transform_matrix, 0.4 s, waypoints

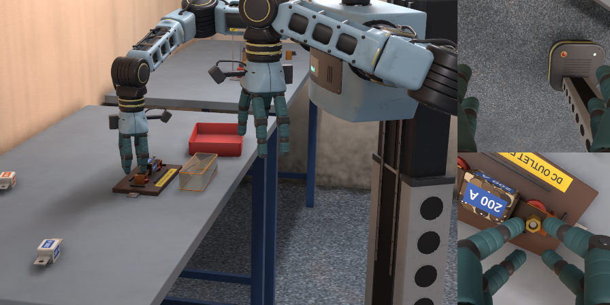R 523 -148 906, 0 0 -100, -4 100 0, 16, tips 18 -16 131, 19 16 131, -19 16 131, -19 -16 131. L 362 360 1106, 0 0 -100, 0 -100 0, 112, tips 19 66 131, 19 -66 131, -19 -66 131, -19 66 131. Base. Camera 710 1543 1466, -23 -93 -30, -97 24 0
right matrix: -0.999 -0.042 -0.001 0.523 -0.042 0.999 0.003 -0.148 0.001 0.003 -1.000 0.906; gripper: 0.016; thumb: 0.018 -0.016 0.131; index: 0.019 0.016 0.131; middle: -0.019 0.016 0.131; ring: -0.019 -0.016 0.131
left matrix: 1.000 0.000 -0.002 0.362 0.000 -1.000 0.001 0.360 -0.002 -0.001 -1.000 1.106; gripper: 0.112; thumb: 0.019 0.066 0.131; index: 0.019 -0.066 0.131; middle: -0.019 -0.066 0.131; ring: -0.019 0.066 0.131
base: 0.000 0.000 0.000

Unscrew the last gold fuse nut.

right matrix: -1.000 -0.027 -0.001 0.522 -0.027 1.000 0.003 -0.150 0.001 0.003 -1.000 0.906; gripper: 0.008; thumb: 0.018 -0.011 0.131; index: 0.019 0.011 0.131; middle: -0.019 0.011 0.131; ring: -0.019 -0.012 0.131
left matrix: 1.000 0.000 -0.001 0.361 0.000 -1.000 0.001 0.360 -0.001 -0.001 -1.000 1.106
